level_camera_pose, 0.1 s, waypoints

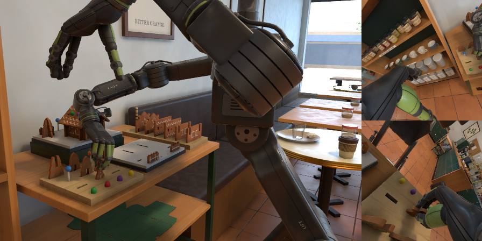R -252 368 946, -14 97 -22, 84 0 -55, 4, tips 15 38 125, 24 57 126, 7 57 125, -10 40 62, -21 40 56. L -172 49 607, 0 100 0, 98 0 -21, 96, tips 15 12 123, 21 -106 124, 4 -106 125, -13 -107 122, -28 -104 102. Base. Camera 1236, 1 22 97, 100 -2 0
R437592486486597478584500445004t500500500i500500500m500500500r500500500l500500500 L457512402500600500598500479096t500500500i500500500m500500500r500500500l500500500 B500500500

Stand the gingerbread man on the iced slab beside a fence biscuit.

R440586491486597478584500445000t501510497i499495498m500497499r500500498l500500499 B501500500
